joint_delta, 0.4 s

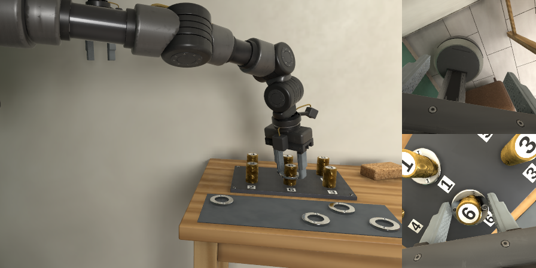R joints 86 35 -111 31 -59 17 96, 691 -535 44, 26 -1 -97, -5 -100 0, 54. L joints 147 -9 -132 99 -29 49 -157, 457 -15 330, 0 0 -100, 0 -100 0, 110. Torso joints 717. Camera -87 -970 319, 70 69 -21, 70 -71 1

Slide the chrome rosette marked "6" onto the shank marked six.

R486492498483512507498489
